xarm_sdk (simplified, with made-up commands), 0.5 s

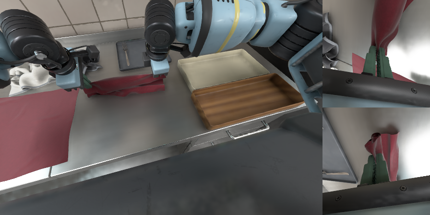R 549 -85 74, 34 1 -94, -94 -2 -34, 4. L 555 171 74, 34 1 -94, -94 0 -34, 5. Base. Head -14 57. Camera 191 -17 391, 52 -13 -84, -25 -97 0
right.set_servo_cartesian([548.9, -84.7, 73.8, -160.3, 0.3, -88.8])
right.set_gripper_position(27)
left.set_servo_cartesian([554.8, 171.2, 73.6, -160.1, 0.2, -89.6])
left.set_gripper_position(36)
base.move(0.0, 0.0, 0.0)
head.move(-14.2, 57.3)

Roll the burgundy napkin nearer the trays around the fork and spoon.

right.set_servo_cartesian([566.4, -83.8, 55.6, -155.5, 0.7, -88.7])
right.set_gripper_position(0)
left.set_servo_cartesian([572.7, 172.1, 55.3, -155.4, 0.1, -89.7])
left.set_gripper_position(34)
base.move(0.1, 0.1, 0.0)
